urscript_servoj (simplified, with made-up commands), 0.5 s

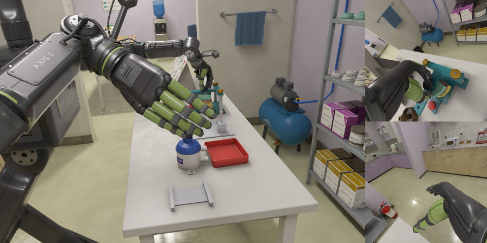R joints 93 80 -62 142 55 -106 141, 418 -344 329, 73 18 -66, 24 -97 0, 96, tips 15 -12 123, 21 106 124, 4 106 125, -13 107 122, -28 104 102. L joints 80 52 -77 79 46 -88 80, 592 428 120, -1 1 -100, -58 -82 0, 32, tips 10 -20 125, 30 -63 125, 11 -71 125, -10 -40 66, -21 -39 60. Torso joints 435. Base. Camera 355 -784 497, 9 91 -41, 99 -13 -6
right: servoj([1.6208, 1.3889, -1.0736, 2.4832, 0.9524, -1.8469, 2.4550])
right: rq_move(0)
right: set_thumb([0.015, -0.012, 0.123])
right: set_index([0.021, 0.106, 0.124])
right: set_middle([0.004, 0.106, 0.125])
right: set_ring([-0.013, 0.107, 0.122])
right: set_little([-0.028, 0.104, 0.102])
left: servoj([1.3973, 0.9106, -1.3488, 1.3723, 0.8113, -1.5281, 1.3911])
left: rq_move(170)
left: set_thumb([0.010, -0.020, 0.125])
left: set_index([0.030, -0.063, 0.125])
left: set_middle([0.011, -0.071, 0.125])
left: set_ring([-0.010, -0.040, 0.066])
left: set_little([-0.021, -0.039, 0.060])
set_torso([0.435])
set_base([0.000, 0.000, 0.0000])

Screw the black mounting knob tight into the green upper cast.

left: servoj([1.3975, 0.9097, -1.3486, 1.3711, 0.8112, -1.5273, 1.3907])
left: rq_move(213)
left: set_thumb([0.020, -0.033, 0.123])
left: set_index([0.018, -0.063, 0.124])
left: set_middle([0.001, -0.060, 0.124])
set_base([0.000, 0.000, -0.0001])
